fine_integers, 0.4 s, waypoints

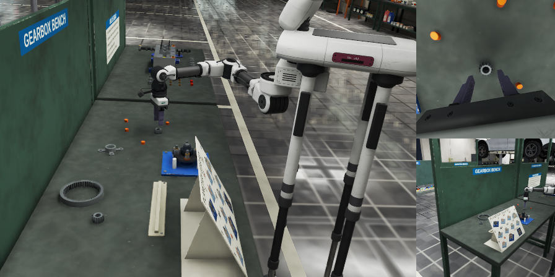R 759 -15 65, 0 0 -100, 68 -74 0, 51. Base. Camera 88 1651 786, 23 -89 -41, -96 -28 7
75917,-1506,6519,29265,11390,-3,5144,0,0,0

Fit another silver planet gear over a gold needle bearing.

75928,-1560,949,29676,10153,-23,5144,-6,14,0
